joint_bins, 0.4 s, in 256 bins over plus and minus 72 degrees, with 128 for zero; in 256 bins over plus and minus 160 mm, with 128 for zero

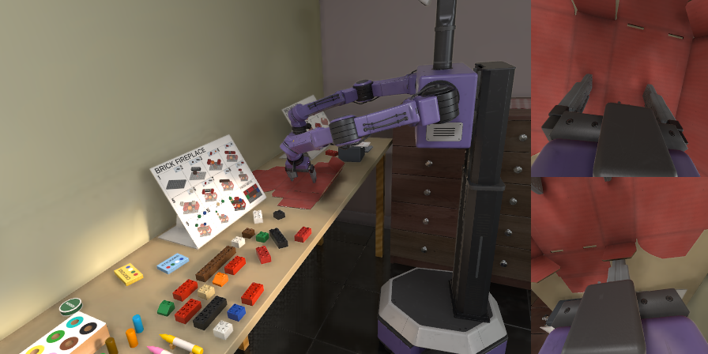R joints 83 19 84 59 -62 -96 -18, 619 -127 69, 0 0 -100, 100 -5 0, 0. L joints 79 19 76 62 -45 -63 -49, 580 9 20, -5 -50 -86, -100 10 0, 94. Torso joints 739. Base. Camera 168 1484 624, 35 -87 -36, -94 -33 -10

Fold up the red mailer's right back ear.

122 112 126 109 125 135 125 0 128 128 128 128 128 128 128 255 128 128 128 128
